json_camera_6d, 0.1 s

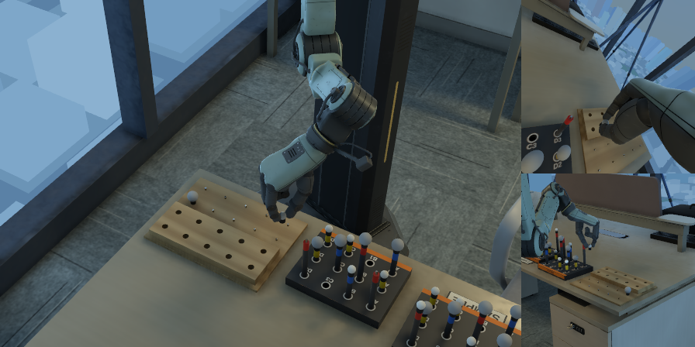R 43 78 1460, -8 74 67, -94 16 -29, 2, tips 19 40 148, 22 68 150, 8 54 76, -13 52 68. Camera 1204, 0 -73 -68
{"arm": {"position": [0.043, 0.078, 1.460], "rotation": [0.324, 0.653, -0.684, -0.943, 0.164, -0.290], "gripper": 0.002, "thumb": [0.019, 0.040, 0.148], "index": [0.022, 0.068, 0.150], "middle": [0.008, 0.054, 0.076], "ring": [-0.013, 0.052, 0.068]}}

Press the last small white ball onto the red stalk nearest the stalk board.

{"arm": {"position": [0.070, 0.090, 1.426], "rotation": [0.385, 0.632, -0.672, -0.920, 0.210, -0.330], "gripper": 0.000, "thumb": [0.021, 0.051, 0.146], "index": [0.024, 0.058, 0.147], "middle": [0.008, 0.054, 0.076], "ring": [-0.013, 0.052, 0.068]}}
